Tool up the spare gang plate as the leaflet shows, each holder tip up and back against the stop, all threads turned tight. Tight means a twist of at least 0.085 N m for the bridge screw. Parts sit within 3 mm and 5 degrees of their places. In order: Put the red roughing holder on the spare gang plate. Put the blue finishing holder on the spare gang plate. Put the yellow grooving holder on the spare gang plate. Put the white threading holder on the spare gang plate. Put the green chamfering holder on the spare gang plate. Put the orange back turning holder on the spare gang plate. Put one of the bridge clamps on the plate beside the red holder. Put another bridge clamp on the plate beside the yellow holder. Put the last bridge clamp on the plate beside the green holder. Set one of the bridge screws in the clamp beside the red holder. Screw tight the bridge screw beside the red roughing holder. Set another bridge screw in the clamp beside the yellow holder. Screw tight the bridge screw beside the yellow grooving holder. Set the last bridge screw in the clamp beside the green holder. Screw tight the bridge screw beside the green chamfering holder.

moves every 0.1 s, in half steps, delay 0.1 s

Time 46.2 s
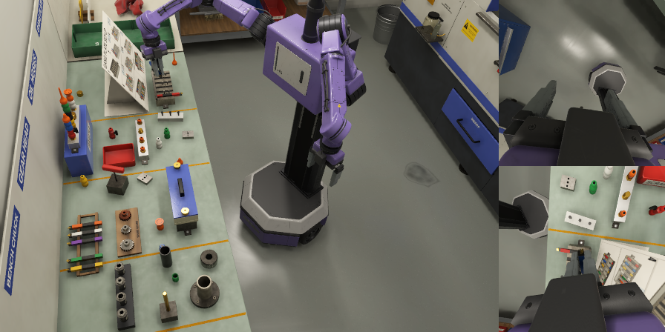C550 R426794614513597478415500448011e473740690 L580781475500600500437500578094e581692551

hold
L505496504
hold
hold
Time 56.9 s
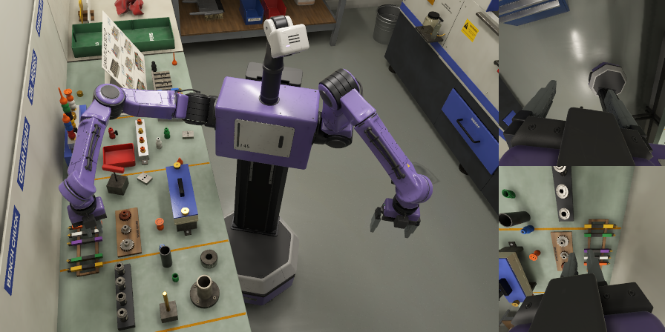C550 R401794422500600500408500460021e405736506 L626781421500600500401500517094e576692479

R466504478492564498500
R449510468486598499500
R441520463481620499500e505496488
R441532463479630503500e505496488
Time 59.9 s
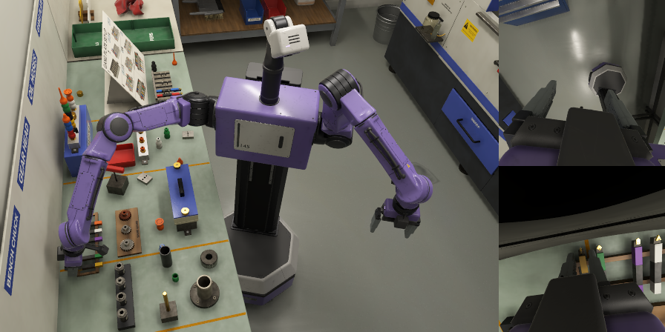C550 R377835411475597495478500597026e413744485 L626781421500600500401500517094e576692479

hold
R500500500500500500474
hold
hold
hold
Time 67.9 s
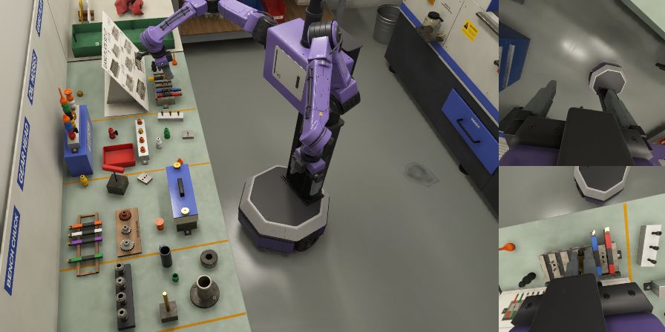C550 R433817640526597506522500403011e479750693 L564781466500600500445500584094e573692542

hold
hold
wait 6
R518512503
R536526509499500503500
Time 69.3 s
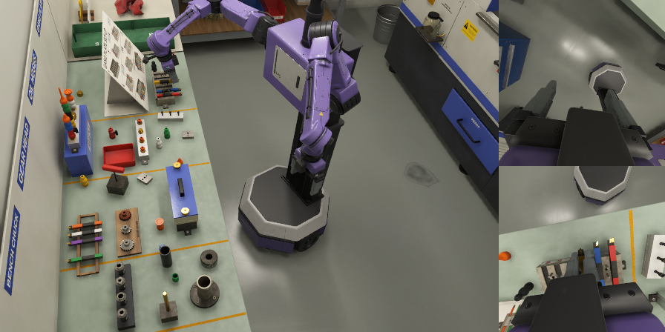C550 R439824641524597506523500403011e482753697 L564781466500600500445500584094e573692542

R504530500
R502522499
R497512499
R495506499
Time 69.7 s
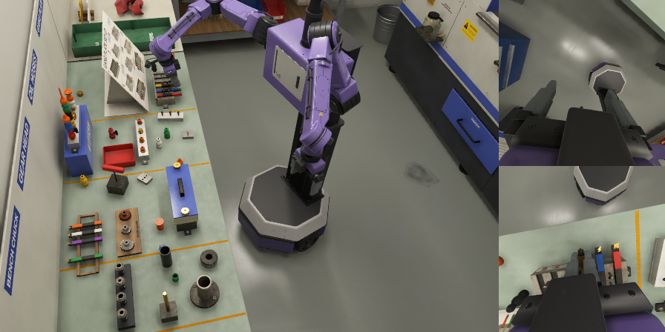C550 R440829642525597506523500403012e482754698 L564781466500600500445500584094e573692542

hold
hold
hold
hold
R497498499
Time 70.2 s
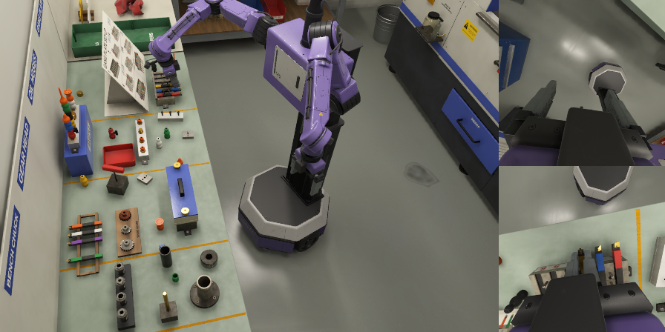C550 R439830641524597505523500403011e481754697 L564781466500600500445500584094e573692542

hold
R496500500
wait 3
R498500501500500500500 B500500500
hold
hold
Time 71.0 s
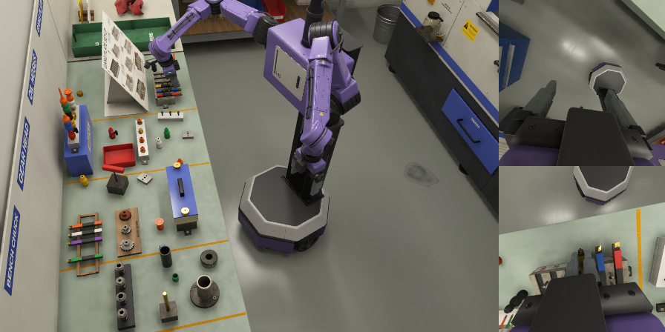C550 R439830642525597505523500403011e481754697 L564781466500600500445500584094e573692542

hold
R500500500
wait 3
R500498500500500500510
R499498498
R496498498
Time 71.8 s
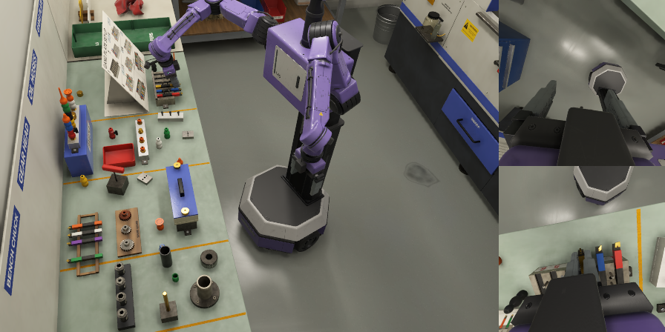C550 R439830642525597505523500403021e481754697 L564781466500600500445500584094e573692542

hold
hold
hold
R500494500
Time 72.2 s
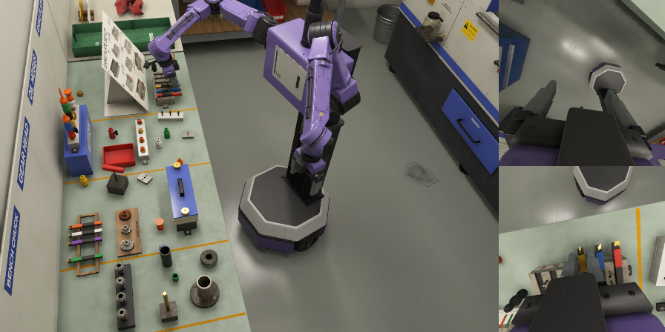C550 R438830641525597505523500403021e481753696 L564781466500600500445500584094e573692542

R500466500
R500430500501502502500
R498396497499510503500
R495378496500526504500
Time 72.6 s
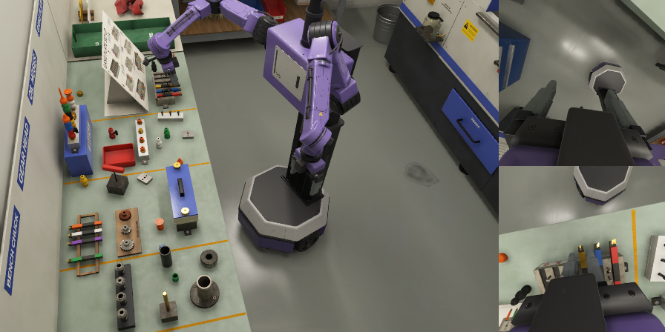C550 R438823641524597505522500403021e482753697 L564781466500600500445500584094e573692542

R486380492499562510500
R476392486502596515500
R464410482504622519500
R453424479507634519500
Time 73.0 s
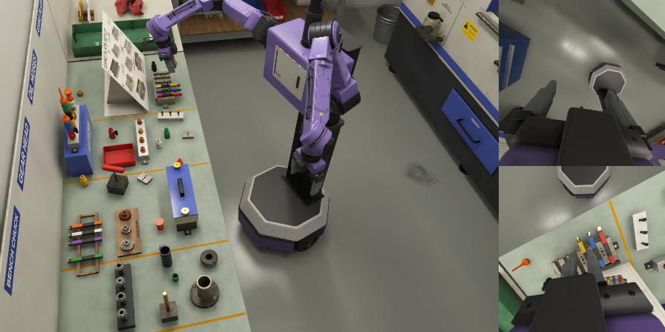C550 R436805640519598498488500401021e485751700 L564781466500600500445500584094e573692542

R442440476511640519500
R436454475515640517500
R431470473515632514500e469460455
R435482476516616512500
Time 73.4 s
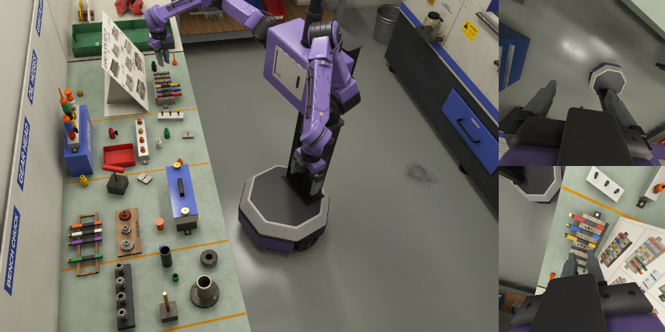C550 R427795636505600495423501436021e484747699 L564781466500600500445500584094e573692542

R452492482511580507500
hold
hold
hold
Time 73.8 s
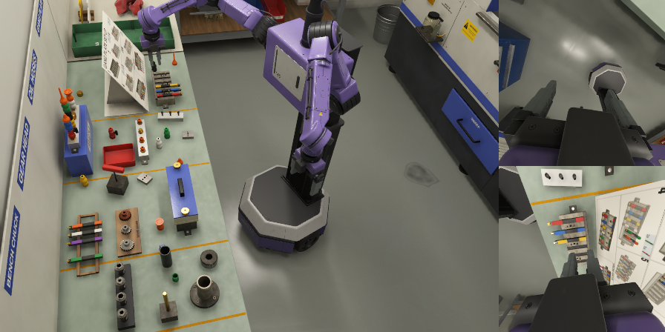C550 R420794633500600500403500474021e480742692 L564781466500600500445500584094e573692542

hold
hold
B502500503
B508500511
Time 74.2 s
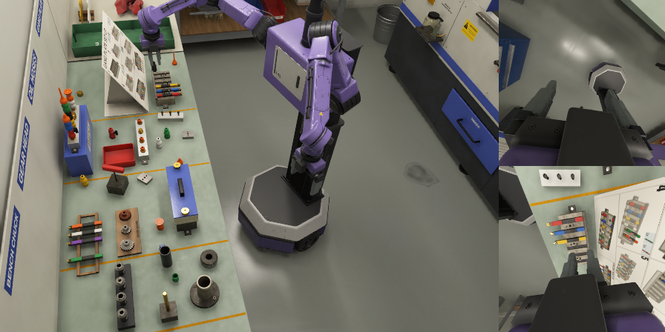C550 R419794633500600500403500475021e480741692 L564781466500600500445500584094e573692542

B518500524
B528501535
R494502490 L498504492 B536501545
B544502553
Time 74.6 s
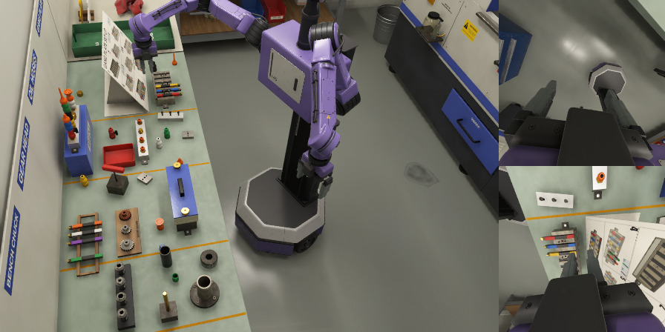C550 R411794614500600499406499467021e469742680 L570781460500600500438500579094e573692538

B550502563
B554503571
R501500495 L502502496 B557504576
B559504579
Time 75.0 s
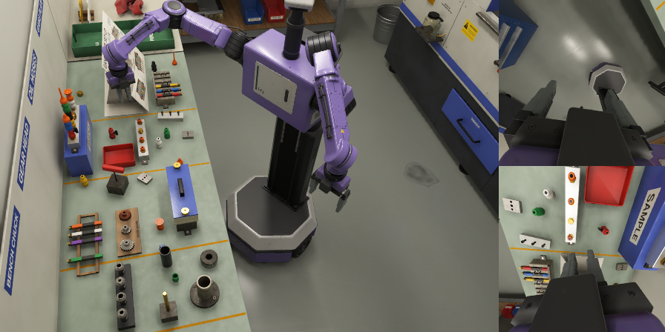C550 R396794567500600500414500449021e441741645 L582781447500600500424500565094e570692524

B559504577
B557504575
B553504572
B548503565
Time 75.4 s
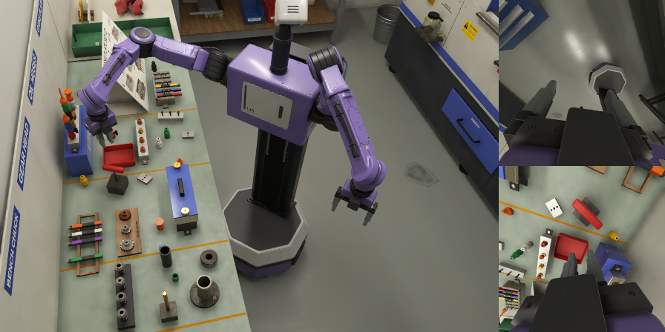C550 R391794508500600500428500431021e417741595 L600781434500600500411500546094e570692507

B542503556
R501498506 B535502546
L500498504 B526501534
R500498507 L498498504 B517501521
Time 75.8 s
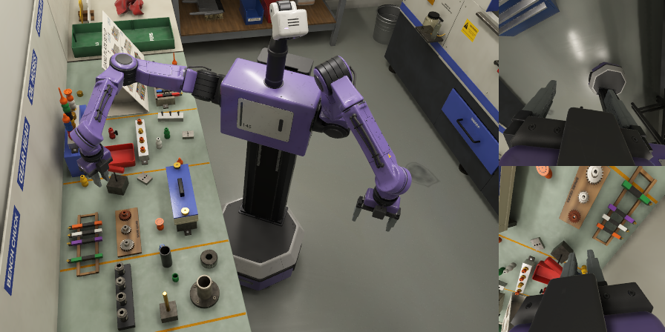C550 R397794468500600500440500420021e408741555 L614782428500600500405500532094e574692494

hold
R499496510
hold
L499498503
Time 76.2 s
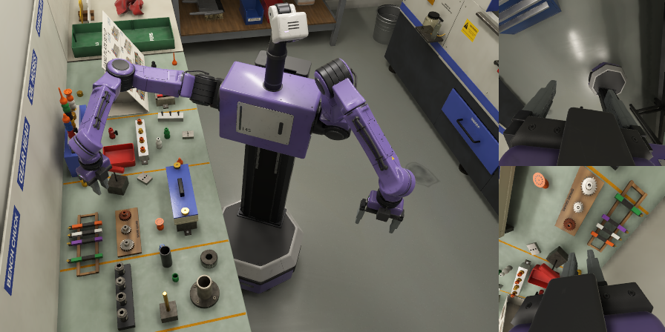C550 R397794463500600500441500419021e406741547 L615781427500600500405500530094e574692491

hold
hold
hold
hold
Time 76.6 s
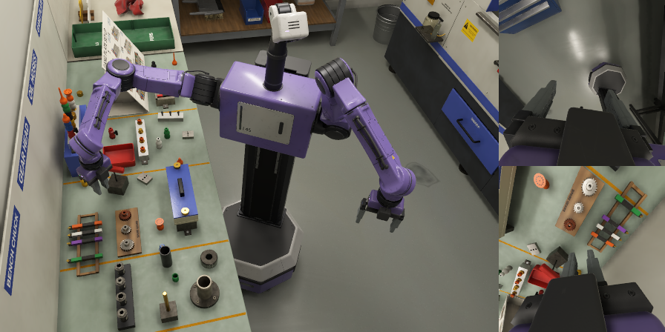C550 R398794462500600500442500419021e406741546 L616781427500600500404500529094e574692492

hold
hold
hold
R487500482499528498505
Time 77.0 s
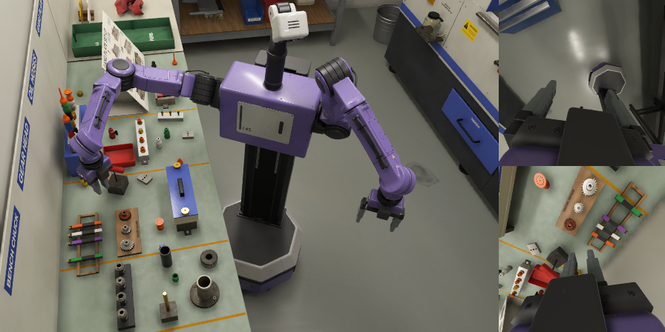C550 R398794463500600500442500419021e406741546 L616781427500600500404500529094e574692492

R472500468495558496500
R457502451491590493500
R450508441489608493500
R447512436487620494500e512486453
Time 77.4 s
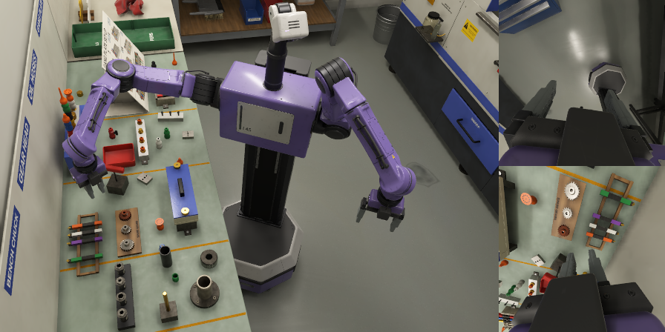C550 R393794458502600497419500441026e407739543 L616781427500600500404500529094e574692492

R448518438486626496500e511490456
R449526444486628499500e511494463
R453532451485628502500e510494466
R457540458484628505500
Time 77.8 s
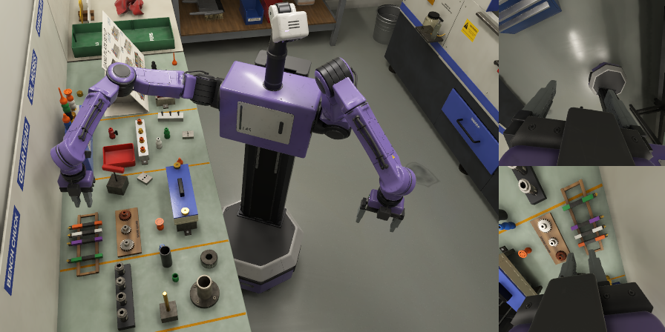C550 R385797448499599490400500505026e409737535 L616781427500600500404500529094e574692492

R460546463485628506500
R466554469487628510500
R470562476488626512500e520492451
R477570484489622513500e522498446
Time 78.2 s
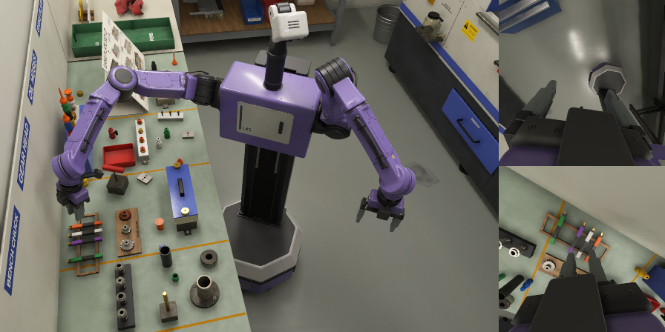C550 R379805442487598487427499568026e411736529 L616781427500600500404500529094e574692492

R481578491491610512500
R488578495493578509500
R495572499
R497550499
